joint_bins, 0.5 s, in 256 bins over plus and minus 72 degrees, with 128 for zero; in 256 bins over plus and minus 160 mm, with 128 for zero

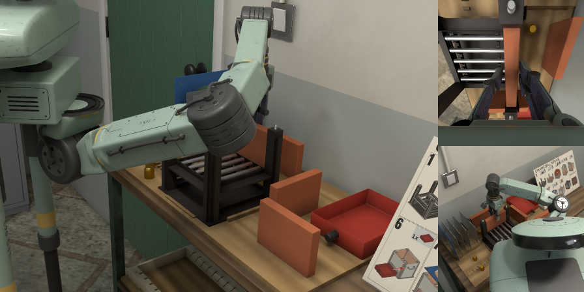R joints 34 110 -66 107 -63 105 -44, 604 178 175, 1 1 -100, 81 58 1, 32. Torso joints 605. Base. Camera 491 -961 600, 3 92 -39, 100 -2 4

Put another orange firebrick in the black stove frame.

115 135 125 105 128 135 121 89 128 128 128 128
